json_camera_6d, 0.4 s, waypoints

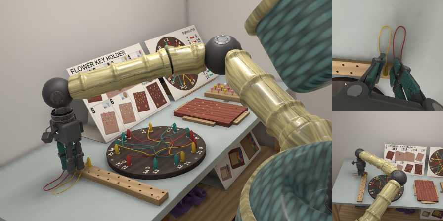R -285 163 1136, 8 92 39, -70 -23 68, 23. Camera 618, -6 -92 -39
{"arm": {"position": [-0.285, 0.163, 1.136], "rotation": [-0.712, 0.324, -0.623, -0.697, -0.227, 0.680], "gripper": 0.023}}

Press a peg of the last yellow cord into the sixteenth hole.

{"arm": {"position": [-0.285, 0.163, 1.137], "rotation": [-0.712, 0.324, -0.622, -0.698, -0.234, 0.677], "gripper": 0.000}}
